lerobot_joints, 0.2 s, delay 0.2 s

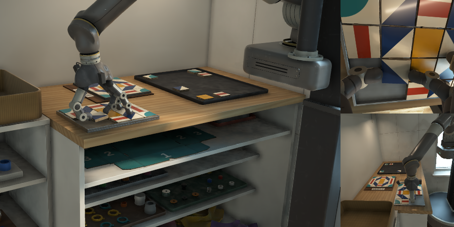R joints -69 61 -26 78 5 63 114, 451 476 19, -1 -15 -99, -2 -99 15, 41, tips 0 -36 158, 30 95 176, 0 28 160, -30 94 176. Torso joints 766. Base. Camera -819 1243 498, 73 -61 -30, -63 -78 4
{"j1.pos": -68.8, "j2.pos": 60.7, "j3.pos": -25.6, "j4.pos": 78.2, "j5.pos": 4.9, "j6.pos": 62.9, "j7.pos": 113.8, "grip.pos": 27, "thumb_x.pos": 0.0, "thumb_y.pos": -36.1, "thumb_z.pos": 158.4, "index_x.pos": 30.3, "index_y.pos": 94.7, "index_z.pos": 176.4, "middle_x.pos": 0.0, "middle_y.pos": 28.1, "middle_z.pos": 159.9, "ring_x.pos": -30.3, "ring_y.pos": 94.0, "ring_z.pos": 175.9, "t1.pos": 766.5, "forward.pos": 0.0, "left.pos": 0.0, "turn_left.pos": 0.0}

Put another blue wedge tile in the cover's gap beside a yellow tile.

{"j1.pos": -68.7, "j2.pos": 60.6, "j3.pos": -25.5, "j4.pos": 78.4, "j5.pos": 5.1, "j6.pos": 62.5, "j7.pos": 113.6, "grip.pos": 30, "thumb_x.pos": 0.0, "thumb_y.pos": -37.7, "thumb_z.pos": 161.4, "index_x.pos": 30.3, "index_y.pos": 94.1, "index_z.pos": 176.6, "middle_x.pos": 0.0, "middle_y.pos": 30.6, "middle_z.pos": 160.0, "ring_x.pos": -30.3, "ring_y.pos": 94.0, "ring_z.pos": 175.9, "t1.pos": 766.5, "forward.pos": 0.0, "left.pos": 0.0, "turn_left.pos": 0.0}
